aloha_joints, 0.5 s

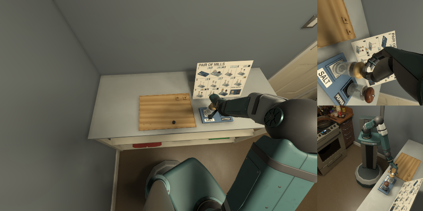R joints -44 40 113 -19 -44, 491 393 182, 48 -12 -87, 23 97 -1, 19, tips 15 29 124, 24 63 125, 7 64 125. Torso joints 772. Base. Head 62 62. Camera -30 230 885, 22 42 -88, 88 -47 0
[-0.761, 0.699, 1.975, -0.331, -0.760, 0.20, 0.015, 0.029, 0.124, 0.024, 0.063, 0.125, 0.007, 0.064, 0.125, 0.772, 0.000, 0.000, 0.000, 1.083, 1.081]

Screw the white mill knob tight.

[-0.735, 0.700, 1.893, -0.142, -0.384, 0.05, 0.015, 0.034, 0.123, 0.024, 0.062, 0.125, 0.007, 0.062, 0.124, 0.772, 0.000, 0.000, 0.000, 1.082, 1.081]
